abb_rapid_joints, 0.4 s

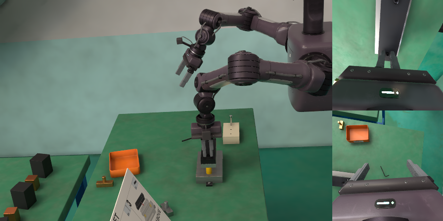R joints 100 52 -81 110 -84 -16 -47, 571 -200 285, 56 3 -83, 20 -97 10, 110. L joints 115 32 -127 108 -62 13 -105, 457 149 108, 0 0 -100, -100 -4 0, 14. Torso joints 769. Base. Camera 363 1847 1053, 13 -91 -41, -99 -10 -9
T_ROB_R: MoveAbsJ [99.9,51.8,-80.8,109.6,-83.8,-16.4,-47.4], vmax, fine, tool0;
T_ROB_R: g_MoveTo 110.0;
T_ROB_L: MoveAbsJ [114.6,31.8,-126.7,107.9,-62.0,12.9,-105.1], vmax, fine, tool0;
T_ROB_L: g_MoveTo 14.1;
Set_torso [768.9];
Set_base [0.0,0.0,0.0];

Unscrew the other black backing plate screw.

T_ROB_L: MoveAbsJ [114.5,31.9,-126.5,108.0,-62.2,12.8,-104.1], vmax, fine, tool0;
T_ROB_L: g_MoveTo 0.0;
